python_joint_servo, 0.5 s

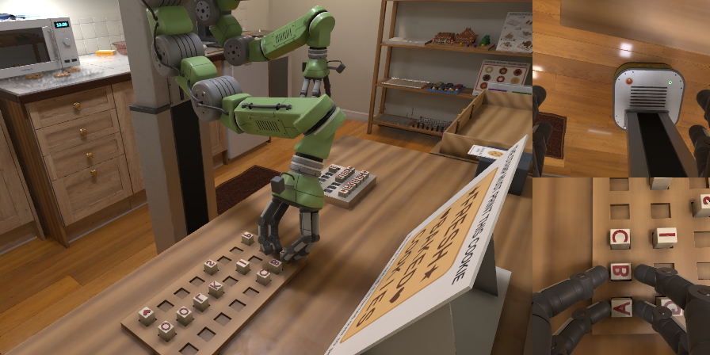R joints 18 13 36 52 113 116 -51, 531 -468 41, -8 -46 -88, -99 16 0, 21, tips 18 -18 146, 18 19 147, -18 18 147, -18 -18 147. L joints -4 -59 89 86 114 155 -153, 344 181 127, 0 0 -100, 0 -100 0, 126, tips 18 74 147, 18 -74 147, -18 -74 147, -18 74 147. Torso joints 770. Base. Camera 773 -978 486, -42 78 -46, 89 46 -2
right.servo_j([0.317, 0.222, 0.621, 0.903, 1.980, 2.032, -0.896])
right.gripper.move(0.021)
right.move_thumb(0.018, -0.018, 0.146)
right.move_index(0.018, 0.019, 0.147)
right.move_middle(-0.018, 0.018, 0.147)
right.move_ring(-0.018, -0.018, 0.147)
left.servo_j([-0.061, -1.026, 1.547, 1.493, 1.989, 2.704, -2.662])
left.gripper.move(0.126)
left.move_thumb(0.018, 0.074, 0.147)
left.move_index(0.018, -0.074, 0.147)
left.move_middle(-0.018, -0.074, 0.147)
left.move_ring(-0.018, 0.074, 0.147)
torso.move(0.770)
base.move(0.000, 0.000, 0.000)

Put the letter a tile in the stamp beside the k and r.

right.servo_j([0.317, 0.225, 0.615, 0.901, 1.985, 2.024, -0.890])
right.gripper.move(0.005)
right.move_thumb(0.018, -0.010, 0.146)
right.move_index(0.018, 0.010, 0.147)
right.move_middle(-0.018, 0.017, 0.146)
right.move_ring(-0.018, -0.016, 0.147)
